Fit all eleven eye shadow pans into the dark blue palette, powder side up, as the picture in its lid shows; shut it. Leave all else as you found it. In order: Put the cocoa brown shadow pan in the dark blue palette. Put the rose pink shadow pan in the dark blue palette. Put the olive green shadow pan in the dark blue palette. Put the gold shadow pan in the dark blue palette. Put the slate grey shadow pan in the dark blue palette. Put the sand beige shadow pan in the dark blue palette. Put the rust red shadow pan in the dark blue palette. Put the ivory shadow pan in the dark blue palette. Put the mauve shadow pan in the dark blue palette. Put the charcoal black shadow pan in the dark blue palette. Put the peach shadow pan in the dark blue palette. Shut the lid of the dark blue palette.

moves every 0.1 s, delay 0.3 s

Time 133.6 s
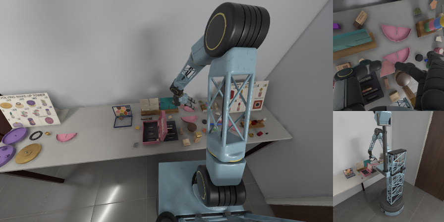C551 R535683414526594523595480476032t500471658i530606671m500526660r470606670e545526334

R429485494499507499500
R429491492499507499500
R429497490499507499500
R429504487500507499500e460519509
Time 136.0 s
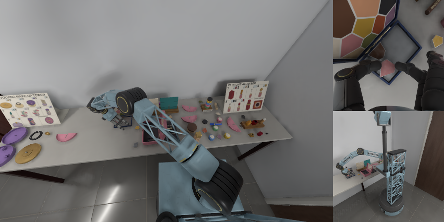C551 R392718397532594513572485432032t500471658i530606671m500526660r470606670e460598342

Rr500502499
hold
hold
hold
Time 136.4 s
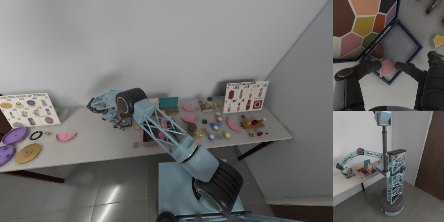C551 R391718397531594513572486432032t500471658i530608670m500526660r470608669e460598342

R500501502499500500500
hold
R500501502499501500500
R500501500
R501503500
R501505500
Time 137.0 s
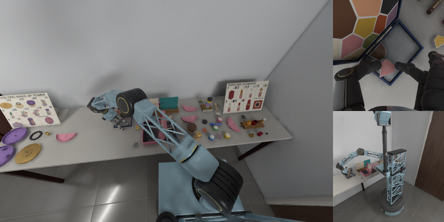C551 R391719398531594512572485432032t500471658i530609669m500526660r470610668e460599342

R500506500
R500505500
R500504499
R500499500
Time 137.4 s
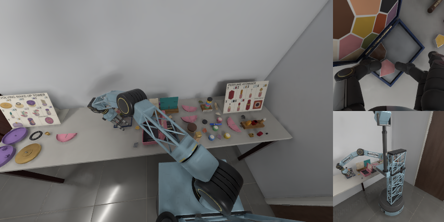C551 R391720398531594512571485431032t500471658i530609669m500526660r470610668e460600343

R501499500
hold
hold
hold
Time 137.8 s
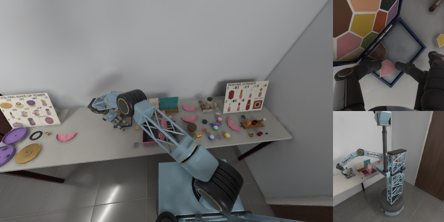C551 R391721398531594512571485431032t500471658i530609669m500526660r470610668e460601343

hold
R500499499
R500498500
hold
R500498502
R500499502
